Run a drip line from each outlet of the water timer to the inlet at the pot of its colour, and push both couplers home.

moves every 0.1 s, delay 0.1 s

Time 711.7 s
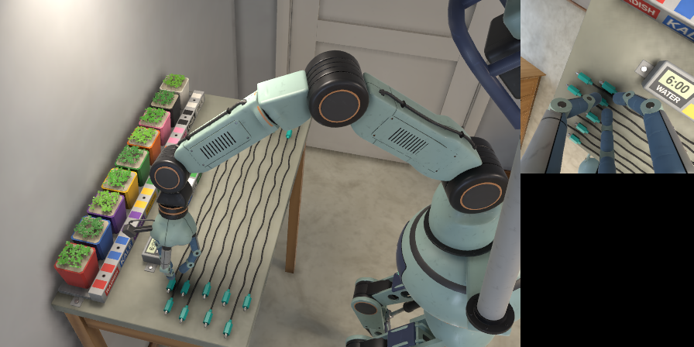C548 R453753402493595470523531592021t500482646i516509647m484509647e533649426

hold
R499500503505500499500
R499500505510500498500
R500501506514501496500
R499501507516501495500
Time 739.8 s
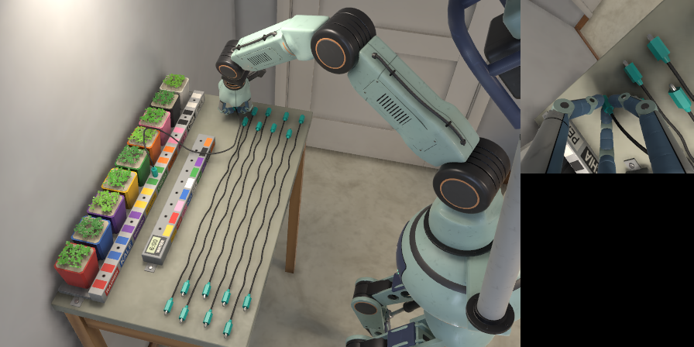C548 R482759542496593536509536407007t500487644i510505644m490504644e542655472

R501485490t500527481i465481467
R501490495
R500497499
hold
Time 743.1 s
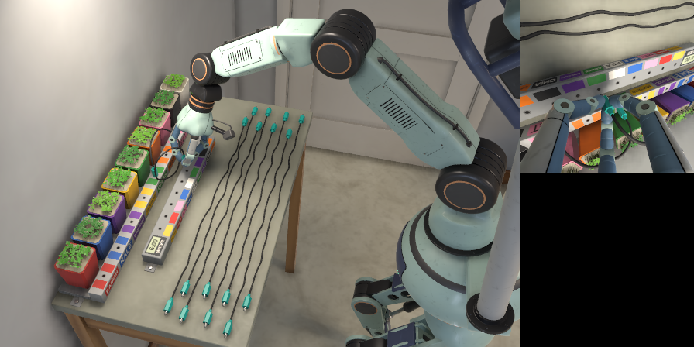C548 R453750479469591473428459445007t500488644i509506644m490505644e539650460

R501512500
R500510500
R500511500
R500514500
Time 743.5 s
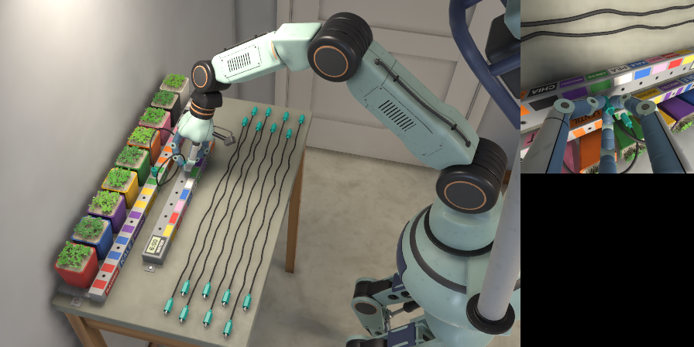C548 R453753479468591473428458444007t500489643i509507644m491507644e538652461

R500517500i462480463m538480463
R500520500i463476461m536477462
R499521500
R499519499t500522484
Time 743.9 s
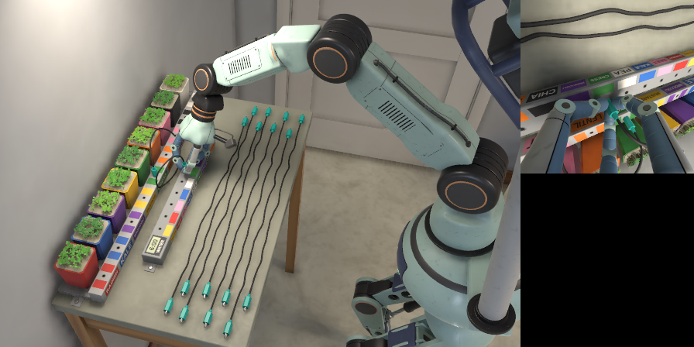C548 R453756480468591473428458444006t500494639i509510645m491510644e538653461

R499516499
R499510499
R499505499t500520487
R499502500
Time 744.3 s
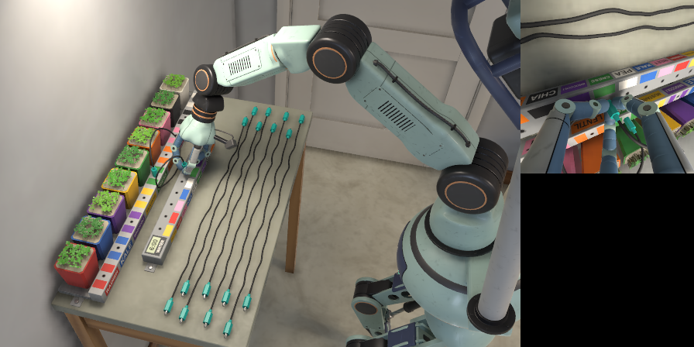C548 R453756480468591473428458444006t500494639i509510645m491510645e538653461

R500501500
R500501500
Rt500523484i463475461
hold
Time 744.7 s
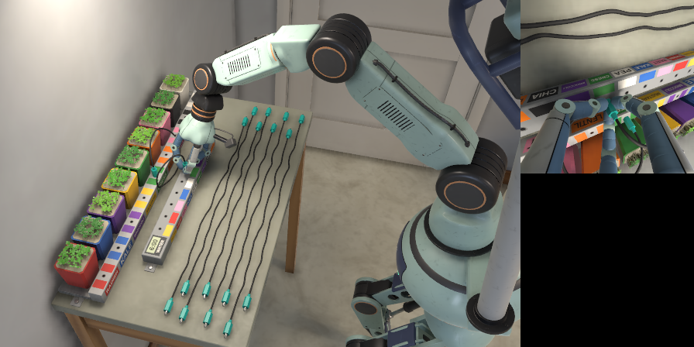C548 R453755480469591473428459444006t500493640i509509645m491509645e538653461

hold
R499505500
R499509499
R499513499
R499516499
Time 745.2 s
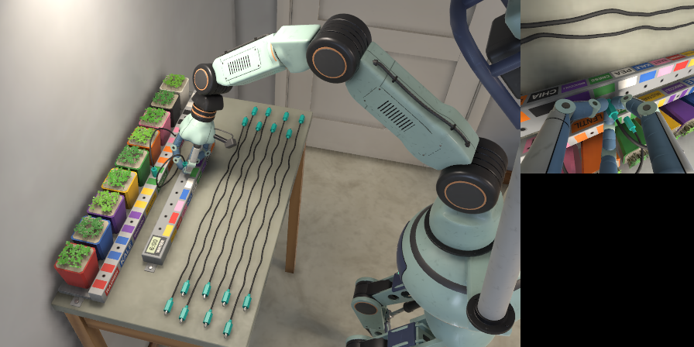C548 R453755480468591473428458444006t500494639i509510645m491510645e538653461

R498519499
R498521499t500520486
hold
R498518498t500518489i463472460
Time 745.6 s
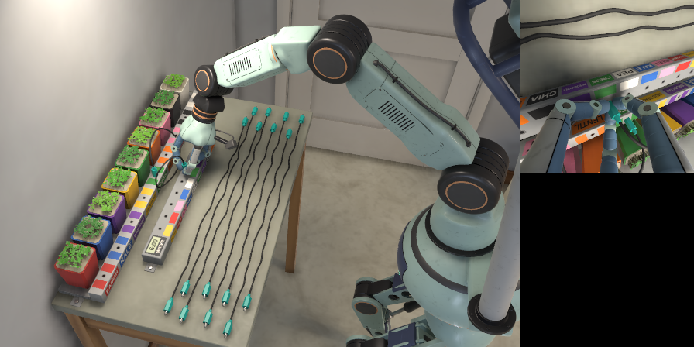C548 R453756480468591473429458444006t500496637i509511645m491511645e537654462

R498511498
R499504499
R499501499
R499499500
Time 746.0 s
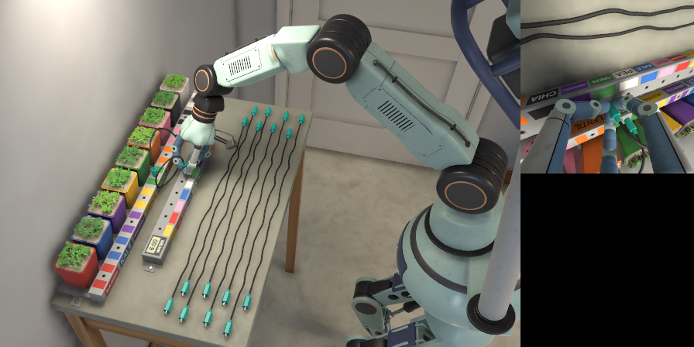C548 R453756480468591473428458444006t500495638i509510645m491510645e538653461

R499499500
Rt500521485i463474460m537475461
hold
hold
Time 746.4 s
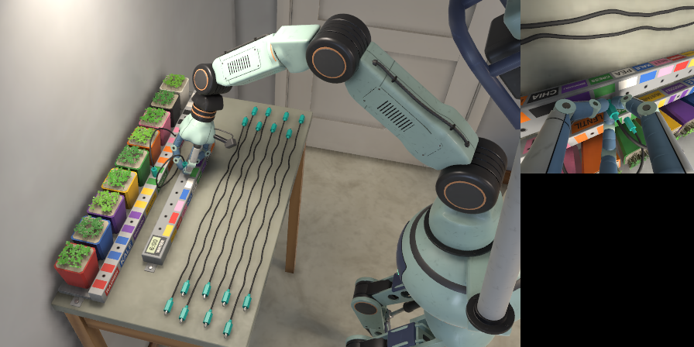C548 R453755480469591473428459444006t500494639i509510645m491509645e538653461

R499505499
R499510499
R499514499
R499518499
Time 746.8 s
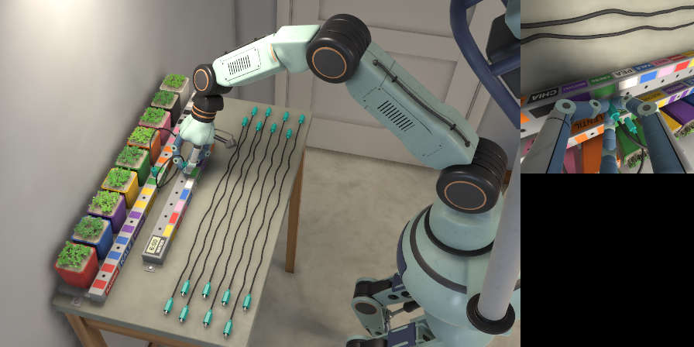C548 R453756480468591473428459444006t500495638i509510645m491510645e538653461

R498521499t500519488
R498524498
R498524498
R498522498
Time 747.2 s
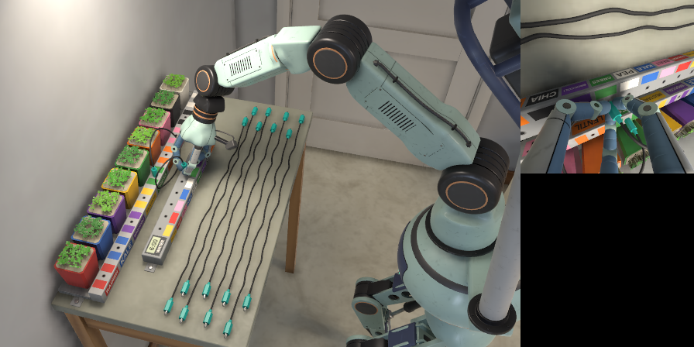C548 R453757480467590473429457444006t500497636i509512645m491512645e537654462

R498514498
R498506498
R499501499
R499499499
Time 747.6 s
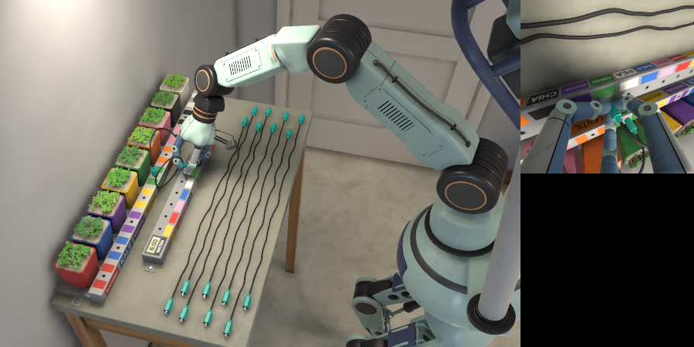C548 R453756480468591473428458444006t500496638i509511645m491511645e538653461

R499499499
hold
Rt500520485
hold
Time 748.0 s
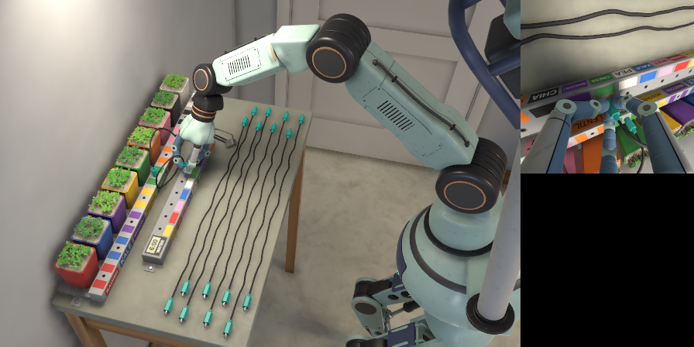C548 R453756480469591473428459444006t500495639i509510646m491510645e538653461

hold
Rt500511494i478485484m522485484
R499501500t500500501i499500500m501500500
Rt500499500i501501500m499501500
hold
R499500499i499499499
R499498499500500499500
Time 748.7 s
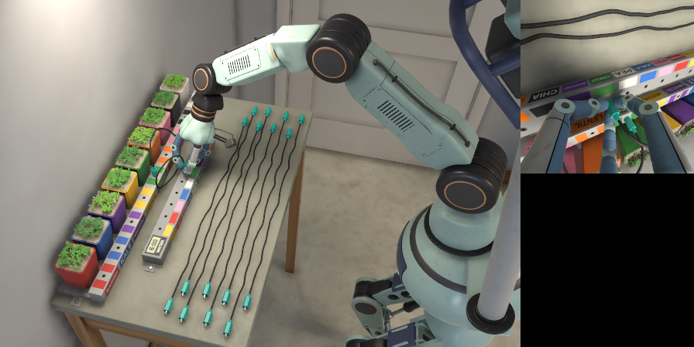C548 R453755480469591473428459444011t500493639i512512647m489511646e538653461

R499496499503500497500m501499499
R499493499506499494500i498499499
R499490498509498491500t500502499m502499499
R498490498511497488500t500503499m502499499
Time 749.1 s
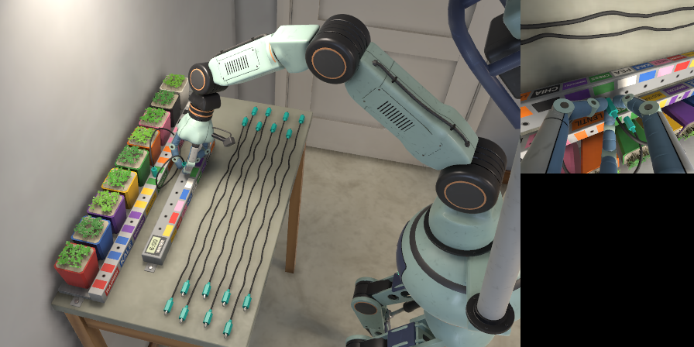C548 R453754480473594477426465442011t500492640i512511647m488511646e537652460

R498490499511497488500i497499498
R498490499511498488500
R499491499509498490500i497498498m503498499
R499495499507499493500i498499499m502499499
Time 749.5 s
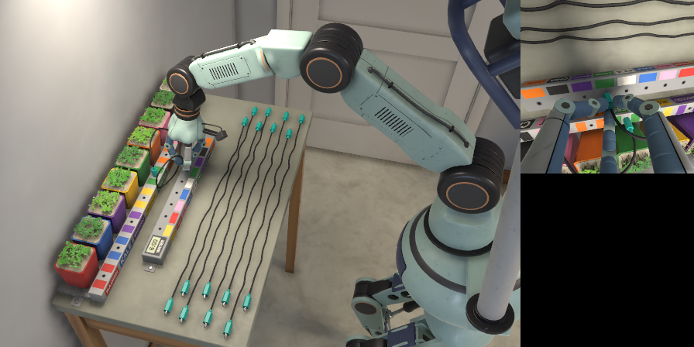C548 R453750479491599491425488435009t500494639i511511646m489511646e534655455

Rt500496503i504500501m497500501
R500499500m496501501
Rt500494504i505500501m496500501
Rt500493504m497500501
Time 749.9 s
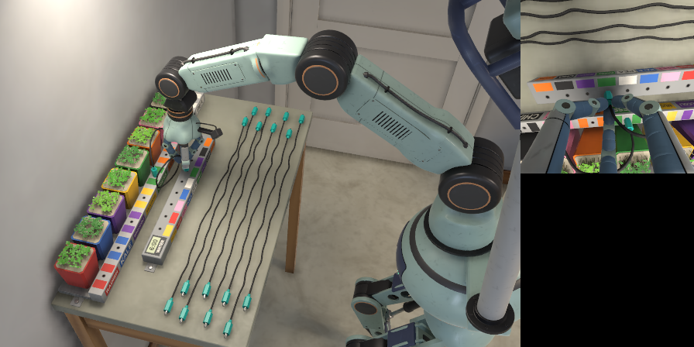C548 R453748480497600498425496434012t500491642i512510646m488510646e532656453

Rt500493504i502500501m497499501
Rt500495503i502499501
Rt500497501
Rt500498501
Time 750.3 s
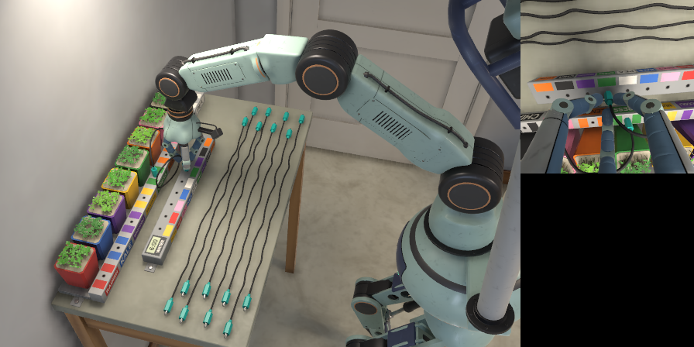C548 R453748479497600497425496434020t500483646i516509647m485509647e532656453

Rt500504500i495497500m505497500
R500500499
Rt500505500i495497500m505497500
Rt500503498i495497497m505497497
Rt500514493i481489488m518489488
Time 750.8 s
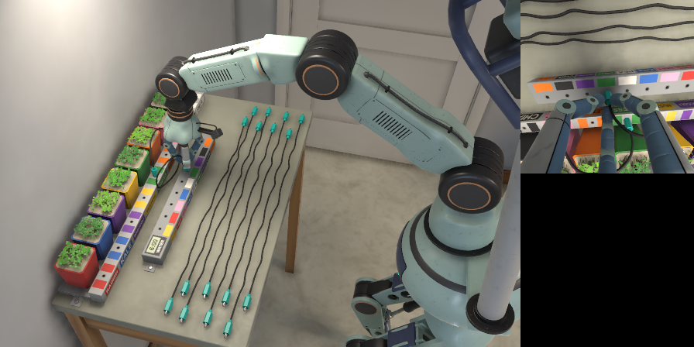C548 R453748479497600497425496434009t500488646i511506647m489506647e532656453

Rt500506498i492495496m508495496
R500501500t500512494i481491488m519490488
R500504500t500520486i471485475m530485475
R500509500t500519488i471485477m529485477
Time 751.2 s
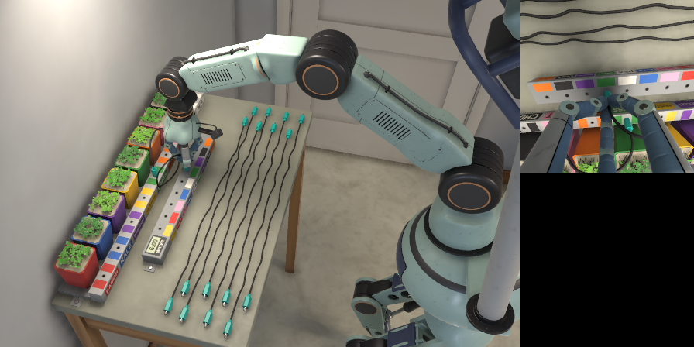C548 R453748479497600497425496434001t500493644i509503645m491503645e532656453

R501512500t500515490i474487480m526487480
R502515501t500513492i476488482m524487482
R502519501t500511493i478489484m522488484
R502521501i478489485m521489485
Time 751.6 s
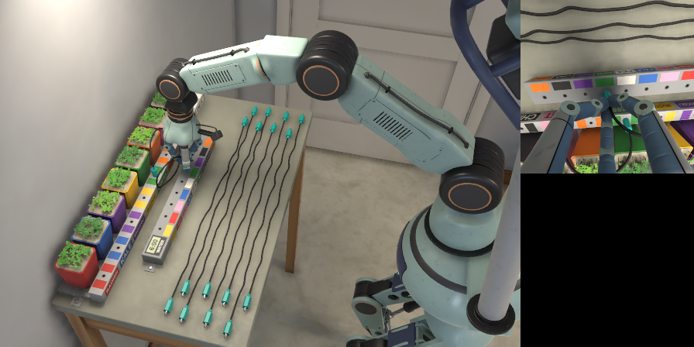C548 R452749479496600497425495434000t500495643i509504645m492504645e532657453

R502521501t500510494i479489486
R502520502t500512492i476488483m523487483
R502514502t500514491i474486481m526486481
R502508502t500515490i473486479m527485479
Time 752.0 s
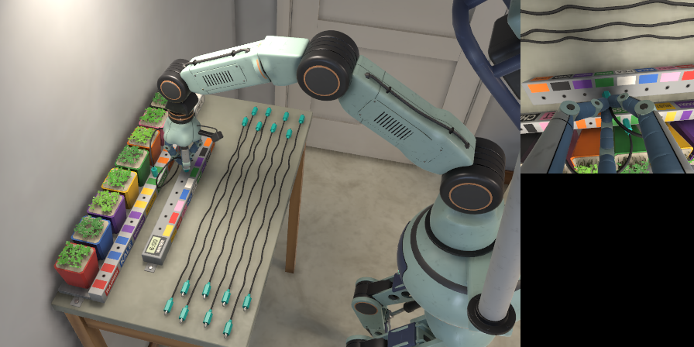C548 R452749479495600497425495434000t500495643i509504645m491504645e532657453

R501504502t500516490i472485479
R501502501
R501501501t500515490i473486479
Rt500514491i474486480m526486480
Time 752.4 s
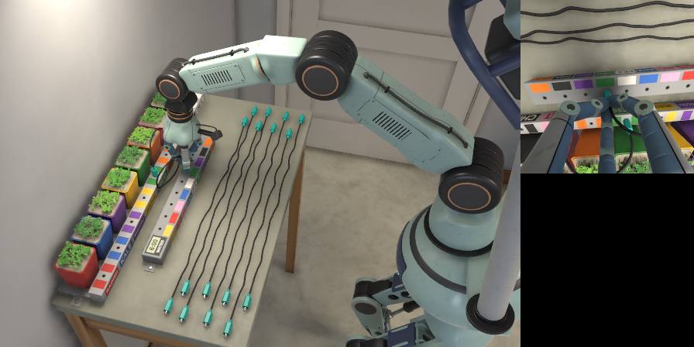C548 R453749479496600497425495434000t500495643i509504645m492504645e532657453

Rt500512492i477488482m524487482
Rt500511493i478489484m522488484
Rt500510494i479489486m521489486
Rt500509494i480490486m520489486
R501502501t500509495i481490487m519490487
R503504502t500508496i482491488m518490488
R504506503
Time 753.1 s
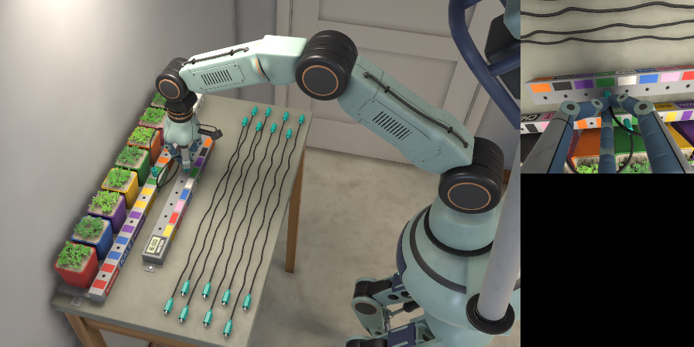C548 R453749479496600497425496434000t500495643i509504646m492504646e532656453

R504510503t500507496i483491489m517491489
R502515502i484492490m516491490
R502519502t500506497m515492491
R502523502i485492491
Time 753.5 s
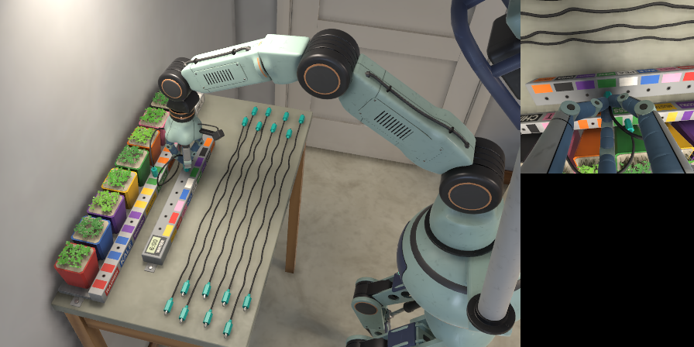C548 R453750480495600497425495434001t500494644i509504645m492505645e532656453

R502519501t500507496i484492490m516491490
R502519501t500509495i482491489m518490489
Rt500510494i480490487m520489487
Rt500512492i477488485m522488485
Rm523488484
Rt500513492i476488484m523487484
Rt500514491i474487482m525486482
Rt500515490i473486481m526486481
hold
R502513501m526486480
R501507501
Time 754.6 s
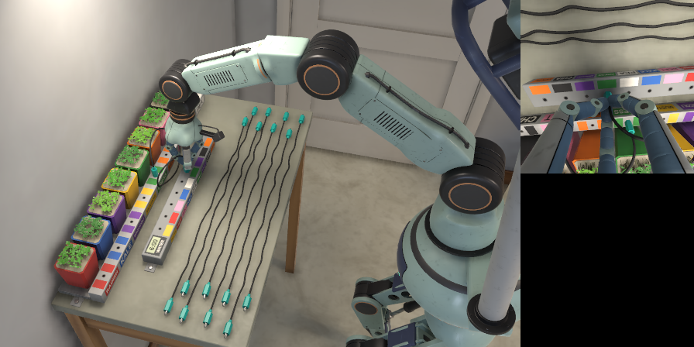C548 R453750480495600497425494434001t500494643i509504645m492504645e532657454

R501503500
R500500500
R500500500t500515491i474487481m526486481
Rt500514492i476488482m524487482
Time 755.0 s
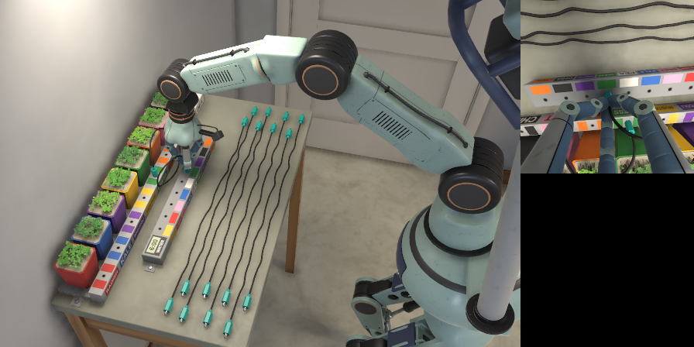C548 R453750479497600497425496434000t500494643i509504646m492504645e532657453

Rt500512493i477489484m522488484
Rt500510494i480490486m520489486
Rt500509495i482491488m518491488
Rt500507496i484492490m516492490
Rt500506497i485493491m515492491
Rt500505497i486494492m514493492
Ri487494493m513494493
Rt500499499i493498495m507497495
Rt500488502i505504499m495504499
R500500500t500482503i512509501m487509501
R500497500t500484503i514510502m486510502
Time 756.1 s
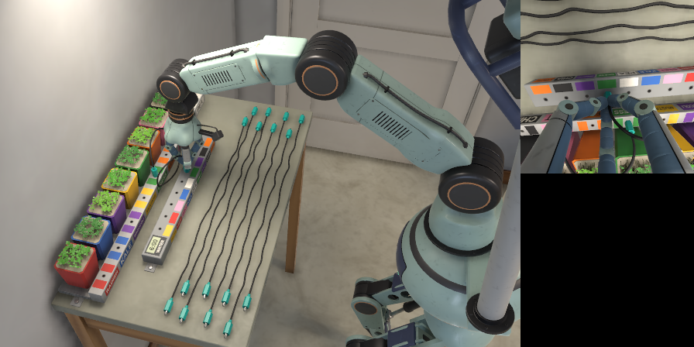C548 R453750479497600497425496434009t500487645i511505645m489505645e532657453

R500496500t500491501i510507502
R500495500i504503500m496503500
R501490500m499500500
R502485501
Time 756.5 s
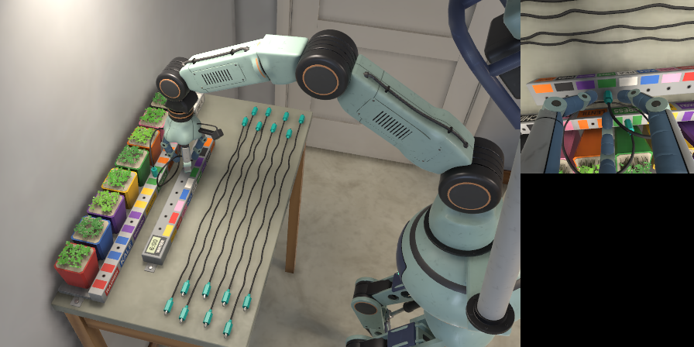C548 R453748479497600497425496434036t500474647i522513647m478513647e532656453

R501481501
R501478499
R501471492501504499500
R500465484501510498500
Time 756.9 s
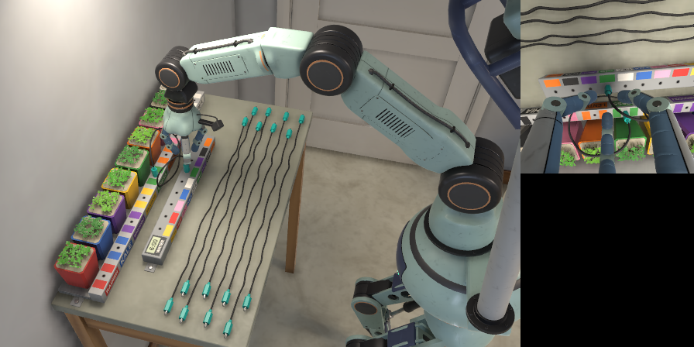C548 R454739479497600498424496435036t500474647i522513646m477513647e535651452

R499468474501517498500
R499474467502523497500
R500481463502526496500
R500486463501526497500
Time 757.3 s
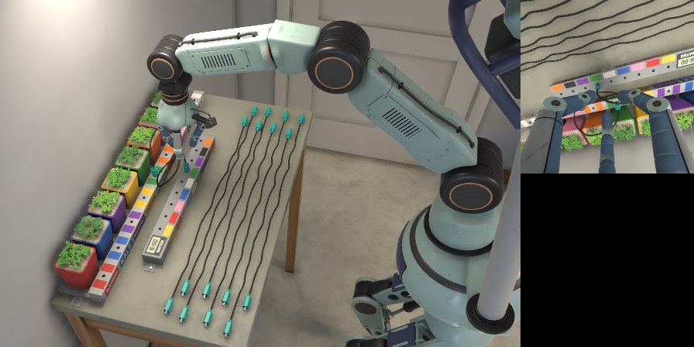C548 R454726467501600501409501458036t500474647i522513646m477513647e536647445

R499490464501526497500
R500492465500527496500
R499495466500527496500
R499497466500527496500
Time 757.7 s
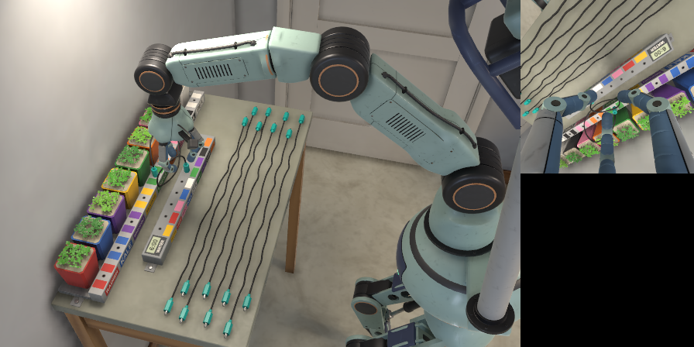C548 R454722454505600501401505491036t500474647i522513646m477513647e536647440

R500499467499526497500
R500500468499526497500
R500501468498526497500
R500502468498526497500
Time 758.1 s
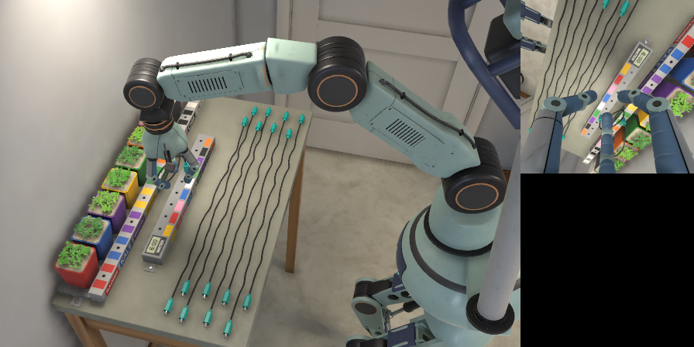C548 R454721439510599497405510531036t500474647i522513646m477513647e534648434

R500503469498526497500
R500504469498527497500
R500506468497527497500
R500508469497526498500
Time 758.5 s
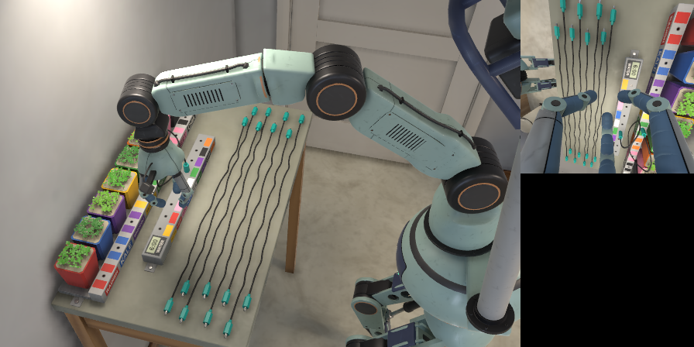C548 R454723423512599489429516568036t500474647i522513646m477513647e533649429

R500510470497526498500
R501511469496526498500
R501514469496527499500
R501517470497527499500
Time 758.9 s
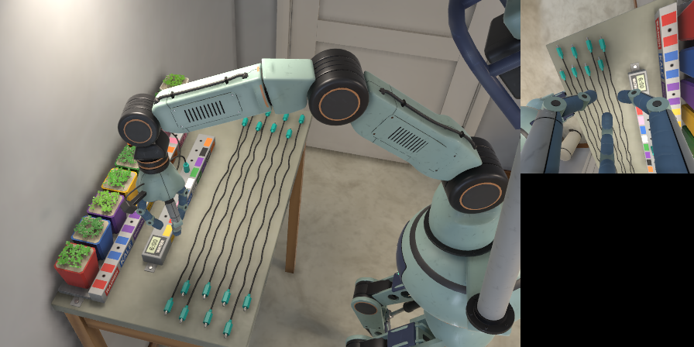C548 R454727410509598480460522589036t500474647i522513646m477513647e534648426

R500521471497526499500
R500525473496526500500
R501531477496525501500
R502534482496524501500
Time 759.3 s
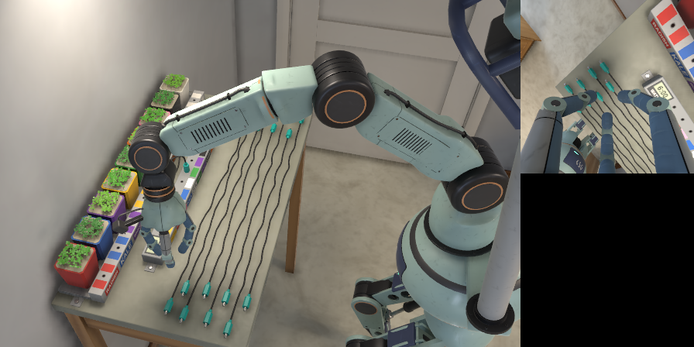C548 R454737397501596473498527596036t500474647i522513646m477513647e535647423

R501532488497520501500
R500528493498514500500
R500521497499507500500
R500515499
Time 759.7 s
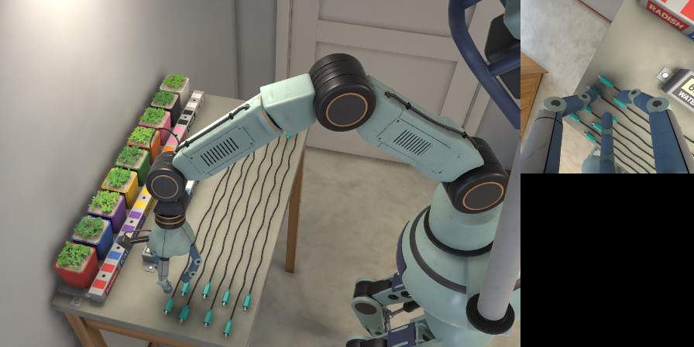C548 R454750392493595470523531592036t500474647i522513646m477513647e533649422

R501507500
hold
hold
hold
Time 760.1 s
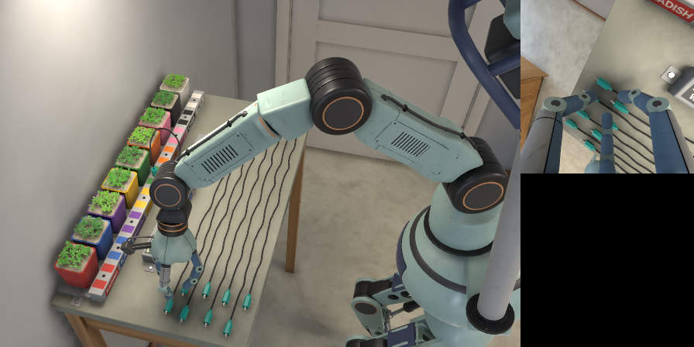C548 R454753392493595470523531592036t500474647i522513646m477513647e533649422

hold
R496506495501500500500t500505500i496497500m505497500
R493513490
R493516489502501500500t500505500m505497500
R494514492t500504500i496498500m503498500
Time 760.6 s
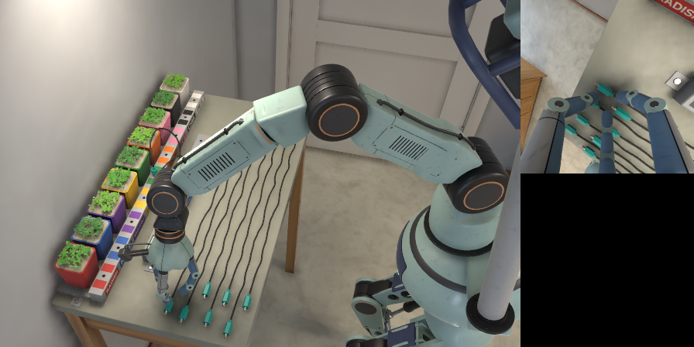C548 R452758389493596472524529593027t500479647i519511646m482510647e530653420

R497512496501500500500t500502499i499499499m502499499
R499510499t500501500i498499500m501500500
R499506498m501500500
R499504497
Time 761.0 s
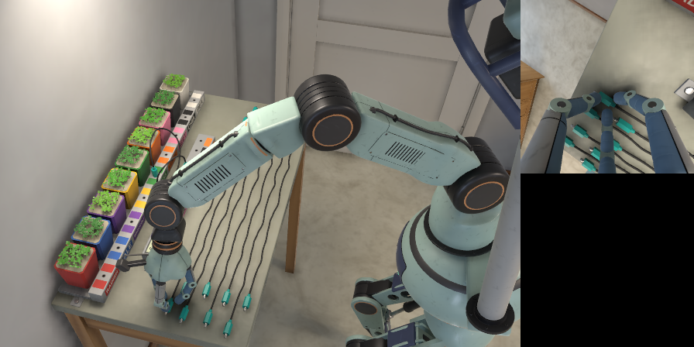C548 R451761388493596473524528593022t500482646i517510646m484510647e528656418

R499503496501500500500
R499502495502500499500
R499502496502500499500
hold
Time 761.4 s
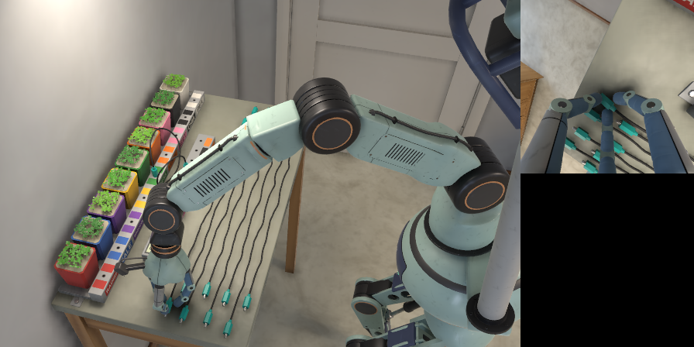C548 R450762386493596474524526593021t500482646i516509646m484509647e528657417

R500502499501500500500
hold
hold
Rt500498501
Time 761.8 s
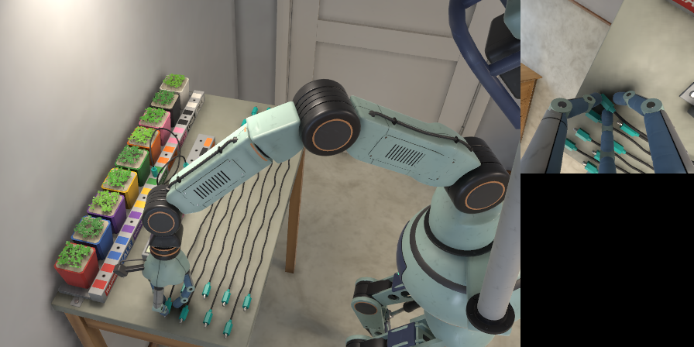C548 R450762386493597475524526593021t500482646i516509646m484509647e528657417

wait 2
R500502499497500500500t500499501i496498500m504497500
R500502499494500501500
R500501499493500502500i496498500m505497500
R500500499494500502500i496497500m504498500
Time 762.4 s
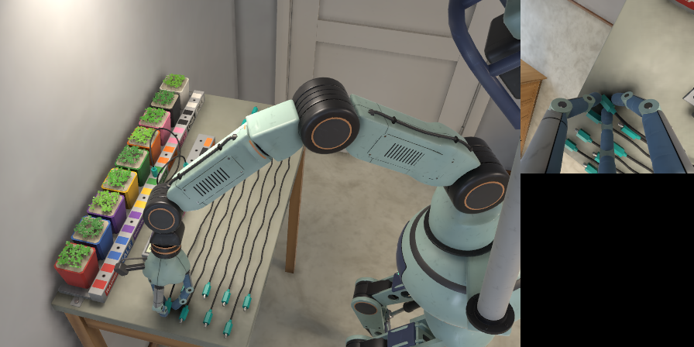C548 R450762385492594468524533591017t500481647i513508647m487507647e528656418

R500500499496500501500t500508497i492495496m508495496
R500499500t500522488i475486482m525486482
R501493503t500532478i464480464m537479463
R502487507t500533476i462479460m539479458
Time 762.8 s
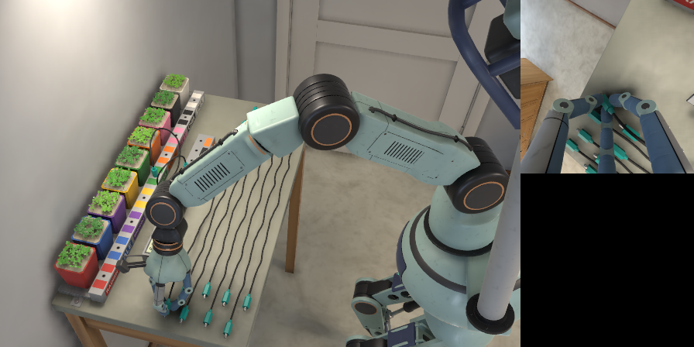C548 R450761385491593465524536590008t500487644i510505645m490505645e529655420

R502484509t500530478i463480462
R502485509i463480463
R501490505m539480460
Rt500529479
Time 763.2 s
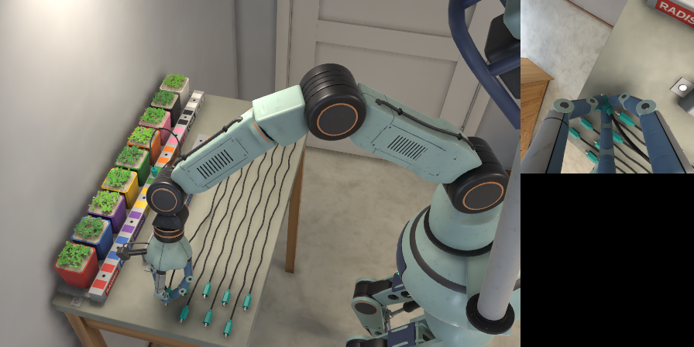C548 R451755389491593465524536590007t500487644i510505644m490504645e531652421

R500500500
hold
R500499501
R500491504501499499500
R500480508503498499500
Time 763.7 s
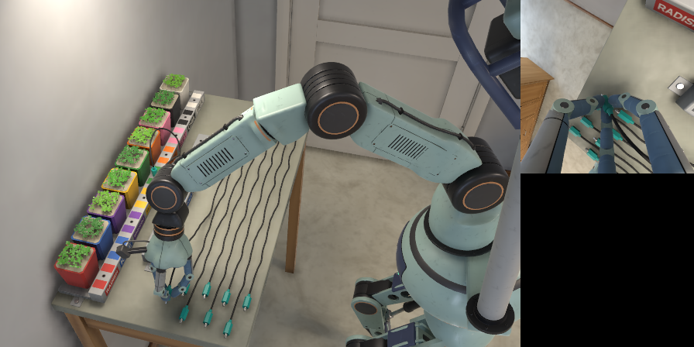C548 R451754389491593465523536590007t500487644i510505644m490504645e531652422

R500468515506497498500
R499460522509496498500
R499457531511494497500
R499458538513493497500i462481463m539481459
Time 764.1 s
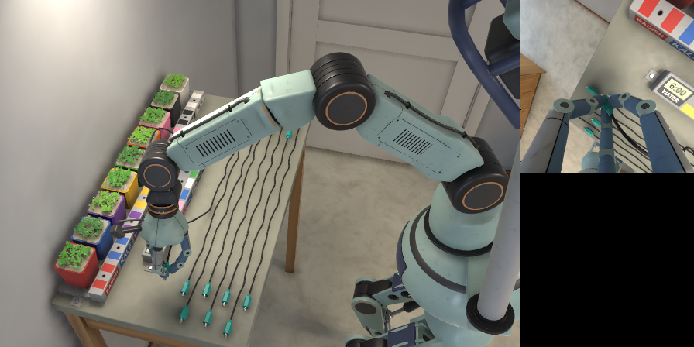C548 R451737399496597476518524595007t500487644i510505644m490504645e535646423

R499463545514493497500
R498469551515492497500
R499478554516492497500
R499484557517491497500
